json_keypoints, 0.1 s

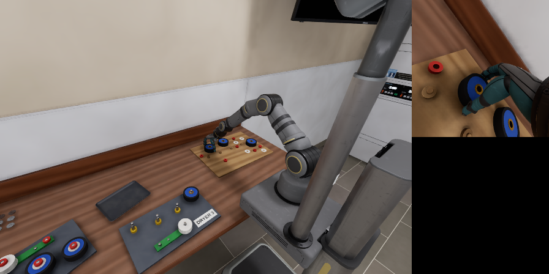R 619 10 854, 0 0 -100, 99 15 0, 72, tips 12 -5 105, 18 79 105, 3 80 106. Base. Camera -183 633 1540, 69 -51 -51, -58 -81 3
{"arm": {"points": [619.5, 10.0, 974.3, 574.0, 3.0, 854.4, 664.6, 16.4, 854.3], "thumb": [12.1, -4.8, 104.9], "index": [18.0, 78.9, 105.2], "middle": [3.2, 79.7, 105.5]}, "base": [0.0, 0.0, 0.000]}

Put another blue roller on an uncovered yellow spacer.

{"arm": {"points": [618.1, 10.3, 980.9, 582.1, 4.6, 860.9, 653.9, 15.3, 860.9], "thumb": [13.1, 12.2, 106.9], "index": [17.0, 69.9, 106.2], "middle": [3.2, 73.7, 104.5]}, "base": [-0.1, 0.0, 0.000]}
